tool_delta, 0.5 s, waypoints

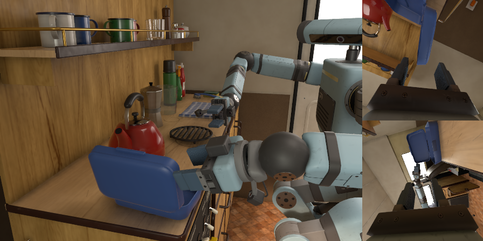R 111 279 937, -44 10 -89, 12 99 5, 40. L 15 243 489, -84 33 43, -37 24 -90, 60. Camera 1212, 0 29 96, 100 0 0

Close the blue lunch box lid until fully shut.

R500500500 L500491538497501508486
